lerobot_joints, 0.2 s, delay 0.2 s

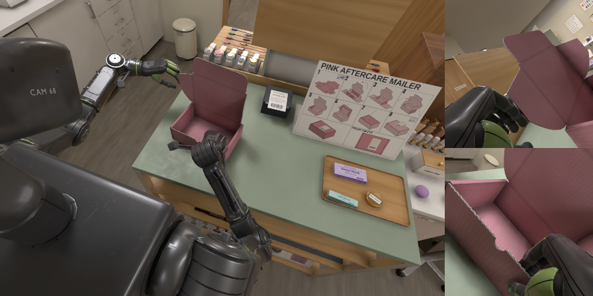R joints 20 17 -42 124 1 -91 36, 429 -58 900, 12 1 -99, 98 18 12, 0, tips 16 40 123, 20 54 125, 4 50 125, -12 45 121, -28 49 109. L joints 46 25 -14 57 103 -71 -75, 623 170 987, 27 -63 -73, -30 67 -69, 21, tips 15 -29 125, 21 -65 126, 4 -65 125, -13 -65 122, -28 -67 109. Torso joints 455. Base. Camera 23 -218 1580, 53 15 -83, 35 -94 5
{"right_j1.pos": 19.8, "right_j2.pos": 16.9, "right_j3.pos": -41.5, "right_j4.pos": 124.2, "right_j5.pos": 1.1, "right_j6.pos": -90.9, "right_j7.pos": 36.2, "right_grip.pos": 0, "right_thumb_x.pos": 15.7, "right_thumb_y.pos": 40.3, "right_thumb_z.pos": 123.3, "right_index_x.pos": 20.1, "right_index_y.pos": 53.9, "right_index_z.pos": 125.0, "right_middle_x.pos": 4.3, "right_middle_y.pos": 49.5, "right_middle_z.pos": 124.5, "right_ring_x.pos": -11.7, "right_ring_y.pos": 45.4, "right_ring_z.pos": 121.2, "right_little_x.pos": -27.6, "right_little_y.pos": 49.1, "right_little_z.pos": 108.9, "left_j1.pos": 45.6, "left_j2.pos": 24.5, "left_j3.pos": -14.0, "left_j4.pos": 57.3, "left_j5.pos": 103.4, "left_j6.pos": -71.3, "left_j7.pos": -75.1, "left_grip.pos": 22, "left_thumb_x.pos": 15.1, "left_thumb_y.pos": -28.9, "left_thumb_z.pos": 124.7, "left_index_x.pos": 20.8, "left_index_y.pos": -64.7, "left_index_z.pos": 125.7, "left_middle_x.pos": 4.2, "left_middle_y.pos": -64.6, "left_middle_z.pos": 125.4, "left_ring_x.pos": -12.6, "left_ring_y.pos": -65.4, "left_ring_z.pos": 121.7, "left_little_x.pos": -27.5, "left_little_y.pos": -67.3, "left_little_z.pos": 109.2, "t1.pos": 455.4, "forward.pos": 0.0, "left.pos": 0.0, "turn_left.pos": 0.0}

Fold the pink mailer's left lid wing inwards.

{"right_j1.pos": 19.3, "right_j2.pos": 17.1, "right_j3.pos": -41.7, "right_j4.pos": 123.8, "right_j5.pos": 0.9, "right_j6.pos": -90.4, "right_j7.pos": 36.2, "right_grip.pos": 0, "right_thumb_x.pos": 14.0, "right_thumb_y.pos": 66.5, "right_thumb_z.pos": 110.3, "right_index_x.pos": 19.6, "right_index_y.pos": 35.2, "right_index_z.pos": 116.0, "right_middle_x.pos": 4.9, "right_middle_y.pos": 41.7, "right_middle_z.pos": 120.0, "right_ring_x.pos": -11.5, "right_ring_y.pos": 42.3, "right_ring_z.pos": 119.6, "right_little_x.pos": -27.5, "right_little_y.pos": 49.7, "right_little_z.pos": 108.9, "left_j1.pos": 45.8, "left_j2.pos": 21.7, "left_j3.pos": -15.7, "left_j4.pos": 57.2, "left_j5.pos": 103.0, "left_j6.pos": -73.7, "left_j7.pos": -76.6, "left_grip.pos": 21, "left_thumb_x.pos": 15.2, "left_thumb_y.pos": -28.9, "left_thumb_z.pos": 124.7, "left_index_x.pos": 20.8, "left_index_y.pos": -64.9, "left_index_z.pos": 125.8, "left_middle_x.pos": 4.2, "left_middle_y.pos": -63.8, "left_middle_z.pos": 125.0, "left_ring_x.pos": -12.6, "left_ring_y.pos": -65.4, "left_ring_z.pos": 121.7, "left_little_x.pos": -27.4, "left_little_y.pos": -67.7, "left_little_z.pos": 109.1, "t1.pos": 455.2, "forward.pos": 0.0, "left.pos": 0.0, "turn_left.pos": 0.0}
